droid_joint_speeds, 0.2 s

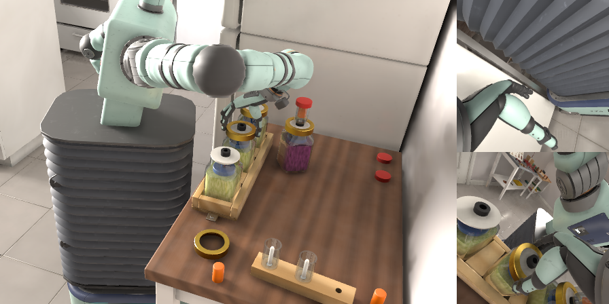R joints 114 89 -102 127 -74 102 38, 310 -252 956, -1 -1 -100, -94 35 0, 72, tips 12 -1 104, 18 83 105, 4 84 105. L joints -43 24 -6 97 96 -40 -96, 53 285 513, 0 0 -100, -65 76 0, 81, tips 13 10 103, 18 -89 104, 3 -89 105. Torso joints 182. Base. Camera 183 -1212 1521, 9 83 -55, 100 -5 8

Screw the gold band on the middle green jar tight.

[-0.13, 0.34, 0.08, 0.10, 0.29, -0.52, 0.82, 0.33, 0.004, 0.081, -0.001, -0.002, -0.055, 0.004, -0.001, -0.030, 0.002, 0.00, 0.00, 0.00, 0.00, 0.00, 0.00, 0.00, 0.00, 0.000, 0.000, 0.000, 0.000, 0.000, 0.000, 0.000, 0.000, 0.000, 0.000, 0.000, 0.000, 0.00]
